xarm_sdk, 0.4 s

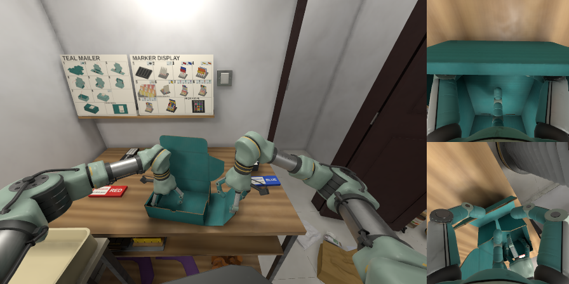R 436 -155 97, -5 23 -97, -23 94 24, 48, tips 0 -32 133, 28 16 132, -27 16 133. L 554 84 17, -1 -1 -100, 99 17 -1, 72, tips 0 45 146, 38 -22 146, -38 -22 146. Base. Head -12 30. Camera 112 -22 560, 84 -18 -51, -21 -98 0
right.set_servo_cartesian([435.8, -154.9, 97.0, 166.3, 0.0, -166.5])
right.set_gripper_position(286)
right.move_thumb(0.0, -32.0, 133.4)
right.move_index(27.8, 16.1, 132.4)
right.move_middle(-27.4, 15.9, 132.7)
left.set_servo_cartesian([554.2, 84.5, 17.2, -179.4, 0.6, 99.6])
left.set_gripper_position(433)
left.move_thumb(0.0, 44.5, 146.2)
left.move_index(38.1, -21.8, 146.1)
left.move_middle(-38.4, -21.9, 146.5)
base.move(0.0, 0.0, 0.0)
head.move(-12.1, 30.2)

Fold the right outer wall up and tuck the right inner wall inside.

right.set_servo_cartesian([460.0, -93.2, 123.9, 159.8, 0.1, -166.2])
right.set_gripper_position(276)
right.move_thumb(0.0, -29.2, 131.8)
right.move_index(27.3, 15.5, 132.8)
right.move_middle(-27.8, 16.5, 132.9)
left.set_servo_cartesian([551.4, 86.2, 3.7, -179.5, 1.9, 99.6])
left.set_gripper_position(488)
left.move_thumb(0.0, 44.5, 147.2)
left.move_index(47.8, -31.5, 148.4)
left.move_middle(-38.2, -21.6, 146.5)
